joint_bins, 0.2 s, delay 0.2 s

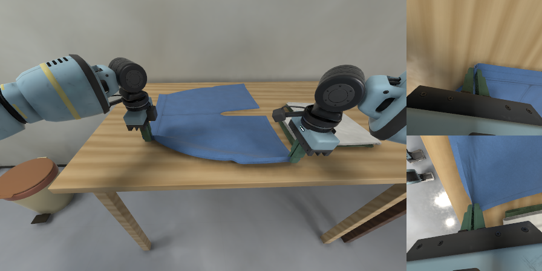R joints 137 50 -93 104 95 -90 -36, 541 -256 826, 6 1 -100, 100 0 6, 3. L joints 134 28 -94 74 94 -89 -45, 644 187 815, 5 0 -100, 100 0 5, 6. Torso joints 243. Base. Head 0 40. Camera 248 0 1152, 77 0 -64, 0 -100 0

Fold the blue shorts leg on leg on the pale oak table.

138 130 127 133 136 124 132 0 134 133 126 138 133 126 133 15 127 128 128 128 128 128
